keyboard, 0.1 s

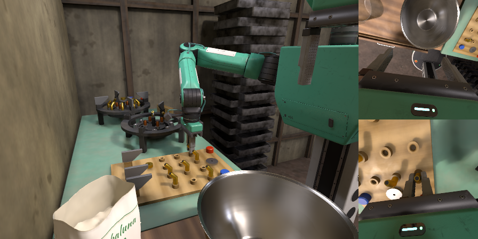R 45 377 747, 0 100 0, -34 0 94, 14. L 228 43 282, 0 100 0, -40 0 92, 110. Base. Camera 420, 0 32 95, 100 0 0

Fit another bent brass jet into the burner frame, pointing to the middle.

R> r7 x13
